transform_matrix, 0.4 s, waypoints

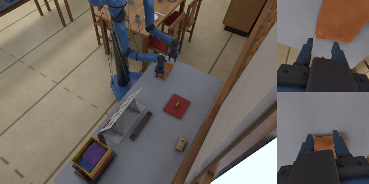R 442 -121 76, 5 -1 -100, -98 -20 -4, 47. L 434 143 65, 2 0 -100, -96 -27 -2, 47. Base. Camera 957 -1233 1531, -33 48 -82, 83 56 0
right matrix: 0.197 -0.979 0.048 0.442 -0.980 -0.198 -0.014 -0.121 0.023 -0.044 -0.999 0.076; gripper: 0.047
left matrix: 0.274 -0.962 0.018 0.434 -0.962 -0.274 -0.002 0.143 0.007 -0.017 -1.000 0.065; gripper: 0.047
base: 0.000 0.000 0.000

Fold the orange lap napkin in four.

right matrix: 0.126 -0.992 -0.013 0.463 -0.992 -0.126 -0.007 -0.085 0.005 0.013 -1.000 0.054
left matrix: 0.255 -0.967 -0.017 0.442 -0.967 -0.255 -0.002 0.133 -0.002 0.017 -1.000 0.042
